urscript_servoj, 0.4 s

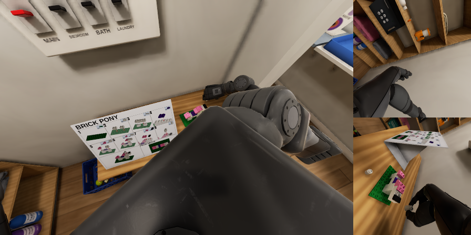R joints -51 34 46 117 87 -57 -93, 221 -476 868, 39 -27 -88, 55 83 -1, 3, tips 15 33 124, 16 58 125, 7 45 63, -10 42 56, -22 41 51. L joints 11 37 -9 122 -16 -62 163, 533 356 1129, 97 -21 14, -25 -88 40, 96, tips 15 12 123, 21 -106 124, 4 -106 125, -13 -107 122, -28 -104 102. Torso joints 364. Base. Head -44 62. Camera 37 -45 1437, 34 -33 -88, -69 -72 0
servoj([-0.8829, 0.5902, 0.7984, 2.0351, 1.5107, -0.9873, -1.6244]) # right
rq_move(246) # right
set_thumb([0.015, 0.033, 0.124]) # right
set_index([0.016, 0.058, 0.125]) # right
set_middle([0.007, 0.045, 0.063]) # right
set_ring([-0.010, 0.042, 0.056]) # right
set_little([-0.022, 0.041, 0.051]) # right
servoj([0.1929, 0.6451, -0.1497, 2.1372, -0.2753, -1.0772, 2.8502]) # left
rq_move(0) # left
set_thumb([0.015, 0.012, 0.123]) # left
set_index([0.021, -0.106, 0.124]) # left
set_middle([0.004, -0.106, 0.125]) # left
set_ring([-0.013, -0.107, 0.122]) # left
set_little([-0.028, -0.104, 0.102]) # left
set_torso([0.364])
set_base([0.000, 0.000, 0.0000])
set_head([-0.7681, 1.0806])

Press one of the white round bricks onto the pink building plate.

servoj([-0.9016, 0.6140, 0.7639, 2.0745, 1.5998, -1.0819, -1.8032]) # right
rq_move(254) # right
set_thumb([0.017, 0.045, 0.120]) # right
set_index([0.019, 0.046, 0.121]) # right
set_ring([-0.010, 0.042, 0.057]) # right
set_little([-0.021, 0.041, 0.051]) # right
servoj([0.1919, 0.6445, -0.1498, 2.1368, -0.2762, -1.0762, 2.8507]) # left
set_base([0.000, 0.000, -0.0003])
set_head([-0.7660, 1.0796])
